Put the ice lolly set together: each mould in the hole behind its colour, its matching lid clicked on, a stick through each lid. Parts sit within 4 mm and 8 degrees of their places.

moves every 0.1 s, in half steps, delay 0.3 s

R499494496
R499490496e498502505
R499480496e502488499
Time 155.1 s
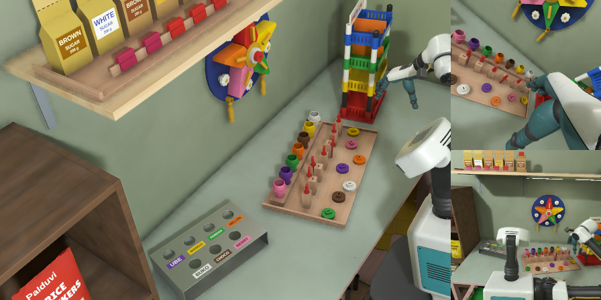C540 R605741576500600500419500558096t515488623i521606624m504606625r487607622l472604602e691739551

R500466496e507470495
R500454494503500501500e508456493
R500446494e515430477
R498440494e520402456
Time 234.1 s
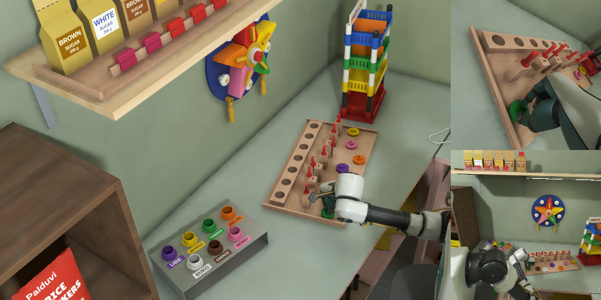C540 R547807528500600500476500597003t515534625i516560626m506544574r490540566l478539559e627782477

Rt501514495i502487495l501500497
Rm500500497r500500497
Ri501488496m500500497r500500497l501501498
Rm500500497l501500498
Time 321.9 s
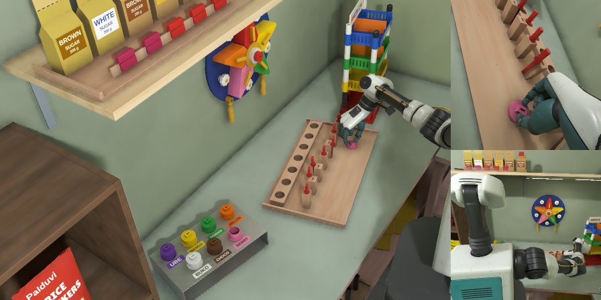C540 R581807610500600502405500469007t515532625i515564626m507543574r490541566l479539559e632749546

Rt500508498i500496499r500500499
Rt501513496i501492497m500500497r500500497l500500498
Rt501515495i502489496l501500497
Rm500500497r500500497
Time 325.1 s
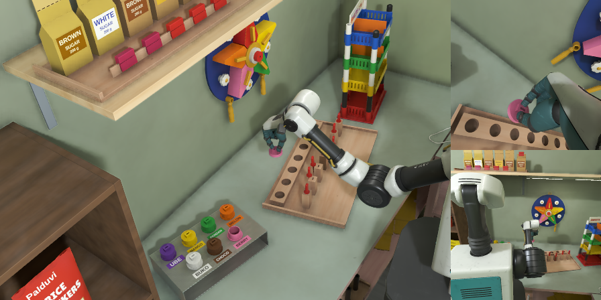C540 R507769563501600501423500563002t515535624i516559625m507545563r490542556l478542551e576765506

R448542464502526499500
R477520483503514501500
R496502495501504502500
hold
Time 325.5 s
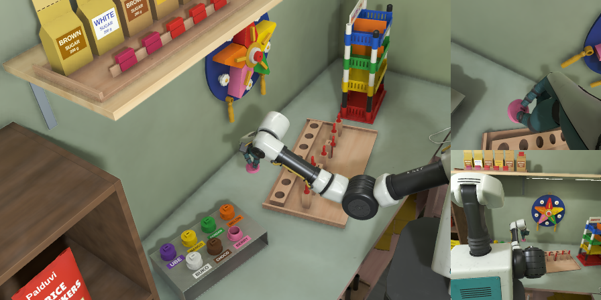C540 R489775551502600501441501581002t515535624i516559625m507545563r490542556l478542551e563759491

hold
B499503501
B495511506
B489522512
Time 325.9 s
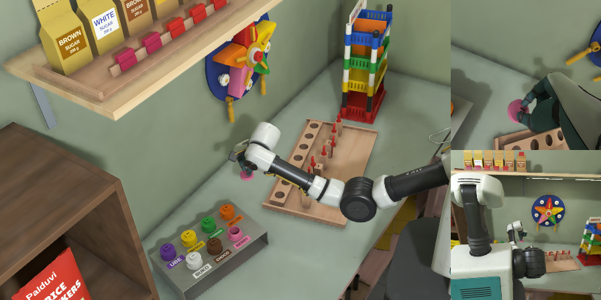C540 R485778549502600501446500584002t515535624i516559625m507545563r490542556l478542551e562757489

B484533517
B480540520
R502494493 B478543522
B479542522
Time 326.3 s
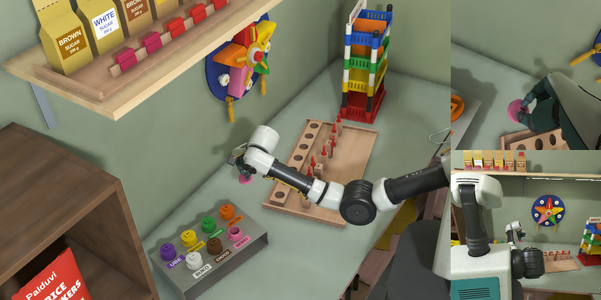C540 R483779543502600501444501583002t515535624i516559625m507545563r490542556l478542551e561758483

B482537520
B486529516
B491518510
hold
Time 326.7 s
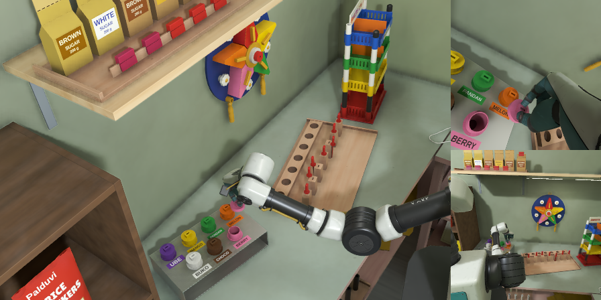C540 R476778513502600502439500579002t515535624i516559625m507545563r490542556l478542551e558758460

hold
hold
hold
hold
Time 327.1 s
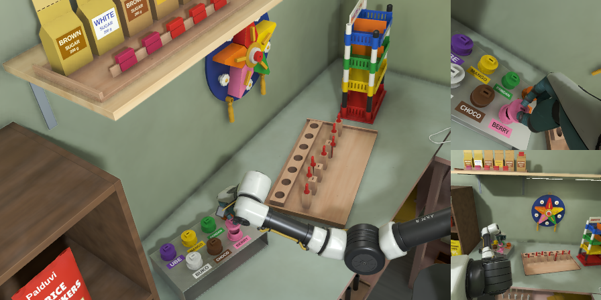C540 R473778499502600502437500577002t515535624i516559625m507545563r490542556l478542551e556757449

hold
hold
hold
hold
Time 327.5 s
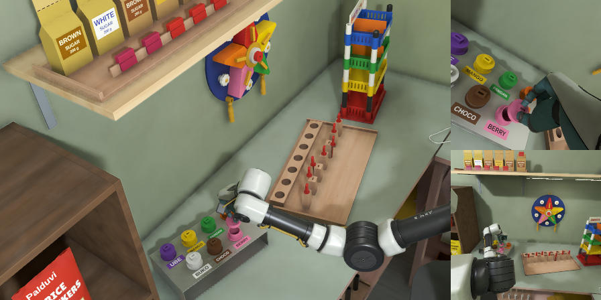C540 R474778501502600501437500577002t515535624i516559625m507545563r490542556l478542551e556758449

hold
R501498497
R500512496501500502500
R499528496501502502500
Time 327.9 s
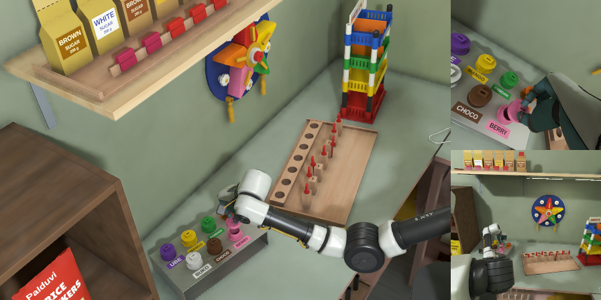C540 R474778500502600501437500577002t515535624i516559625m507545563r490542556l478542551e556758449

R501522497501502502500
hold
R502496499
hold
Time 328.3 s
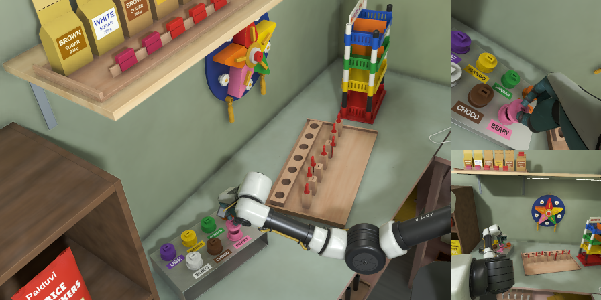C540 R473781500501600501437500578002t515535624i516559625m507545563r490542556l478542551e557759449

R501498497
R501508497
R501518497
R503518497
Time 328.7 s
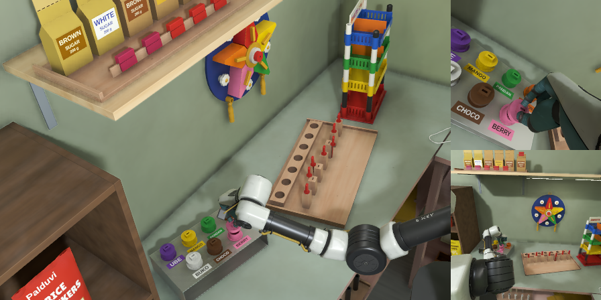C540 R473783500500600502437499578002t515535624i516559625m507545563r490542556l478542551e558759449

R501512497
R501510497
R501508497
R501504497
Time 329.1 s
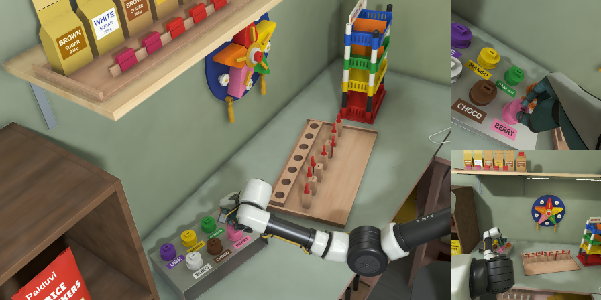C540 R473786500501600502437499578002t515535624i516559625m507545563r490542556l478542551e559761449

hold
hold
R501502497
R501506497
R501512497
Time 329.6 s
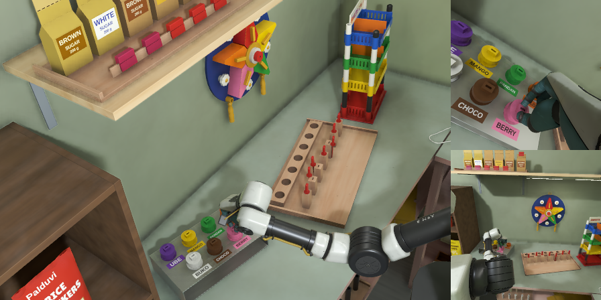C540 R473788500500600502437499578002t515535624i516559625m507545563r490542556l478542551e559761449

R501516497
R501522497
R501526497
R503530497
R501534497
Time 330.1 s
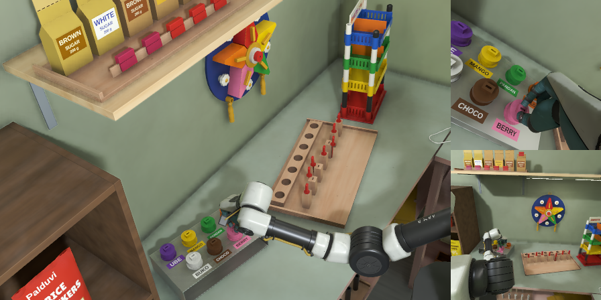C540 R473788500500600502437498578002t515535624i516559625m507545563r490542556l478542551e559761449

R501538497
R501544497
R501548497
R496502501499500498500
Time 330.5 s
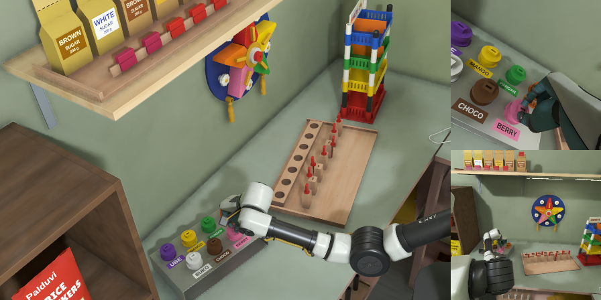C540 R473788500499600502437498578002t514535624i516559625m507545563r490542556l478542551e559761449

hold
hold
hold
hold
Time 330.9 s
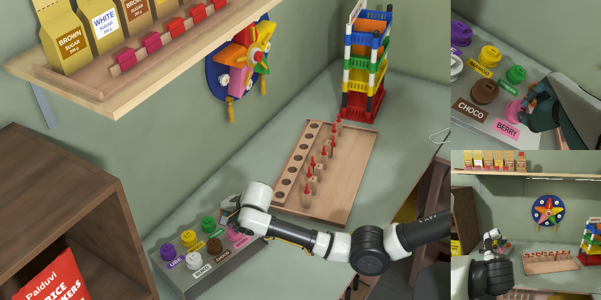C540 R473788500500600501437499578002t515535624i516559625m507545563r490542556l478542551e559761449

hold
R499500498t501507498i501495498
R499498498t499500500i500499500
R499496498t500498500i500502500
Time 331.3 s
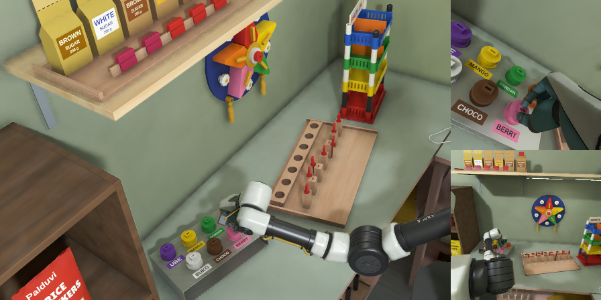C540 R473788501499600502437498578002t515534625i516558625m507545563r490542556l478542551e559761449

R499492498t500496500i499504500
R501472497t500493500i499507500m500500502r500499502l500499501
R507452502501498502500t501494499m500497504r501497503l501498505
R532448524499492503500t501497499m500500505r500498506l500499504
R562462552495484504500t501500500m500498505r500499504l501498504
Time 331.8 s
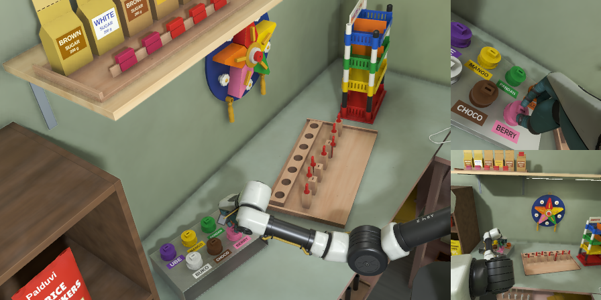C540 R473788501500600502437499578008t514531625i515561625m507545563r490542556l478542551e559761449

R579476569493480505500m499500507r500500503l501499504
R583484574493480505500r500500502l501499504
R583488574495480504500t500501500m499501504r500500502l500501503
R582488572496480506500r500500502l500500501
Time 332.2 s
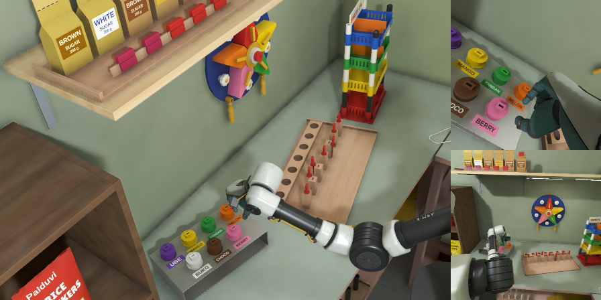C540 R481779508497600499432498573013t515527624i515566625m507543569r490540561l478539556e561763454

R580490571494480507500r500500502l500500501
R580492573493480505500m500500501r500500502
R583494574493478505500
R582496572493478505500
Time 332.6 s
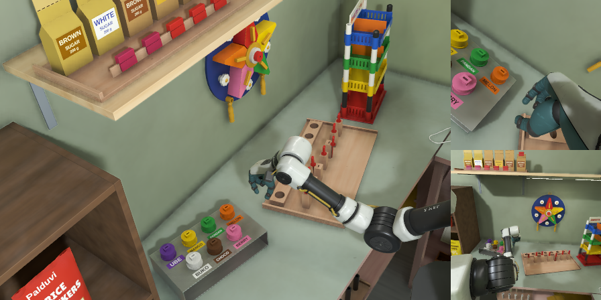C540 R498777524494600495422498562013t515527625i515566625m506543573r490540564l478539559e576770472

R582498572494480507500
R580500571494480507500
R579504569493480505500
R573508565493482505500
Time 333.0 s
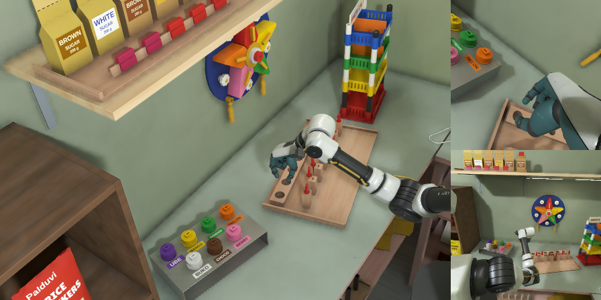C540 R515777540492599490413498549012t515527624i515566625m506543574r490540566l478539560e598768494

R563516554495484504500
R550522543495486504500
R528514524497492503500
hold
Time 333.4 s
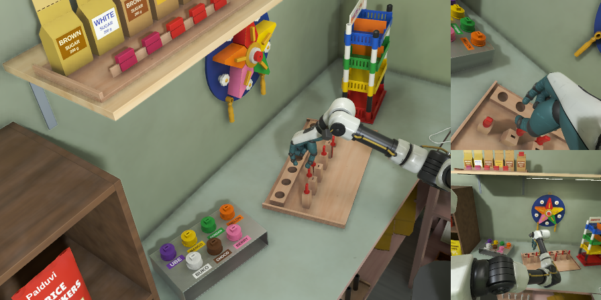C540 R531779555490598484407497537012t515527624i515566625m506543574r490540566l478539560e620756509

hold
hold
R500498496
hold
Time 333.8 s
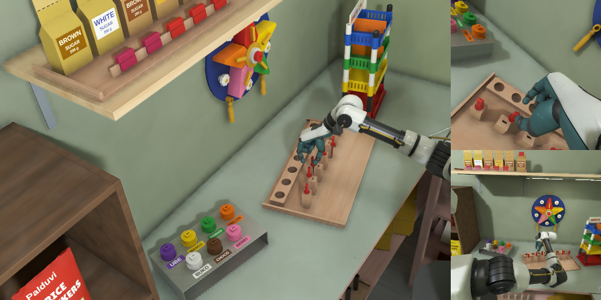C540 R536782560489598482405496532012t515527624i515566625m506543574r490540566l478539560e626751512

R501512497t500505500i501495500
R501536497
R500546496t500505500i500495500
R500538496t500505500i500495500
R501520497t500505500i500495500
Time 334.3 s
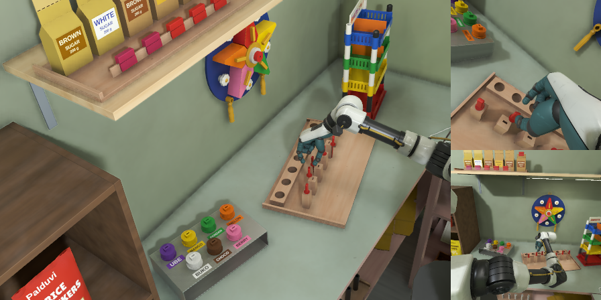C540 R536783559489598482405496532011t515528624i515565626m506543574r490540566l478539560e626751512

Rt500505500i501494500
Rt500505500i501494500
Rt500501499i500498499
Rt500506497i501493497m500500499r500501499l501500499
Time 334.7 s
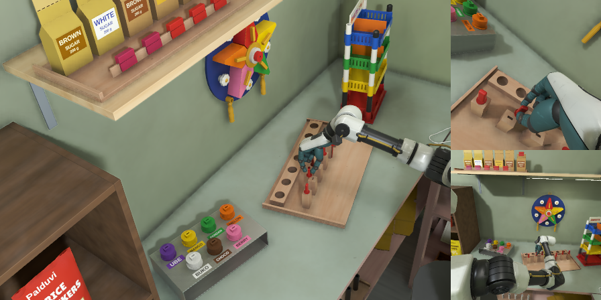C540 R536792559489598482405496532001t515535625i516558626m506543574r490540566l478539560e625755510

Rt501511496i502489495m500500497r500500497l501500497
Rt501514495i502488495
Rt501513496m500500497r500500497l501500497
R501478497m500500497r500500497l501501497
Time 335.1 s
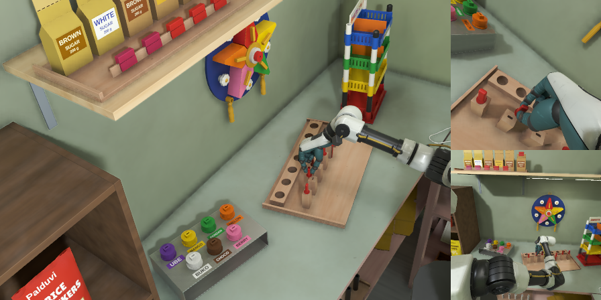C540 R536792559489598482405496532000t515536624i516556626m506543574r490540565l479539560e625755510

R501444497m500500497
R501412497m500500497r500500497l500500498
R500392496m500500497l500500498
R484402480500504500500m500500497r500501497l500500498
